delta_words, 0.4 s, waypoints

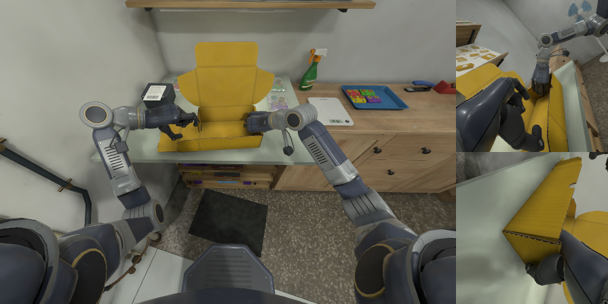R 119 481 491, 11 71 69, -99 13 2, 5, tips 15 43 122, 21 63 124, 5 63 124, -12 62 122, -28 64 109. L -128 388 377, 49 84 23, -81 54 -24, 33, tips 15 -14 109, 15 -80 111, 6 -43 74, -10 -40 66, -21 -39 60. Base. Camera 505, 0 80 60, 100 0 0

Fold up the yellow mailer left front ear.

R right 1 down 3 away 1 tipaway 2 close 5t504525486i499486495m500495498r500496499l500499500 L left 3 up 3 near 20 tipnear 3 tipright 6 open 1t500500500i500500500m500500500l500500500 B500500500
